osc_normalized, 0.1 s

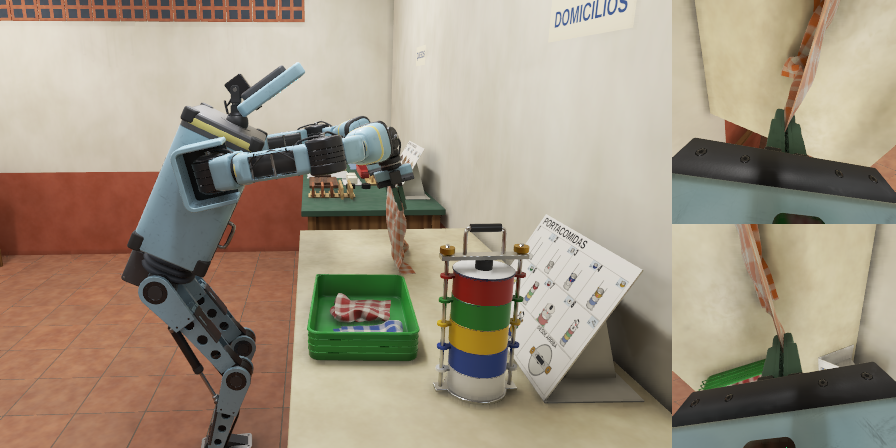R 612 -165 222, 27 -11 -96, 96 -2 27, 2. L 623 91 225, 28 9 -96, -96 3 -28, 2. Base. Camera 264 -1730 580, 9 96 -25, 100 -9 0

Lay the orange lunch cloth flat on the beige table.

[-0.041, -0.001, -0.051, -0.001, -0.019, 0.002, 0.90, -0.047, 0.002, -0.047, 0.001, -0.014, 0.001, 0.99, 0.000, 0.000, 0.000]
